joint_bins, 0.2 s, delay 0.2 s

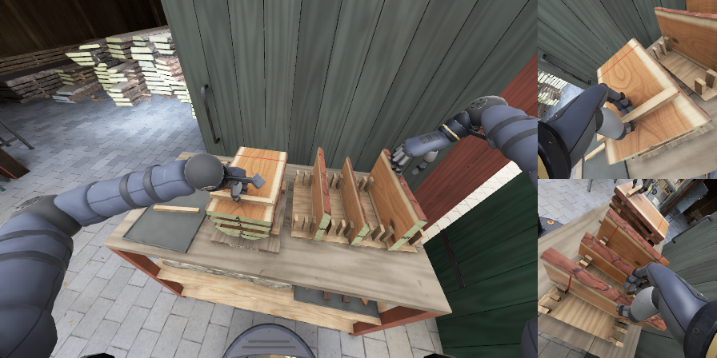R joints 89 56 -85 48 119 -93 -89, 574 -461 1092, -1 -9 -100, 12 99 -9, 34, tips 15 22 124, 21 71 125, 4 71 125, -13 72 122, -27 74 109. L joints 70 40 -72 124 45 -88 67, 489 91 1065, 0 0 -100, -98 19 0, 13, tips 15 -32 124, 24 -60 125, 7 -60 125, -10 -42 56, -22 -41 51. Torso joints 784. Base. Head 0 45. Camera 132 0 1498, 71 0 -71, 0 -100 0

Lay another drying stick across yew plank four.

128 128 128 128 128 128 128 90 128 128 128 128 128 128 128 128 128 128 128 128 128 128 128 129 127 128 128 129 127 128 43 128 133 129 128 125 129 128 125 129 128 129 128 128 128 128 128 128 128 128 128 128
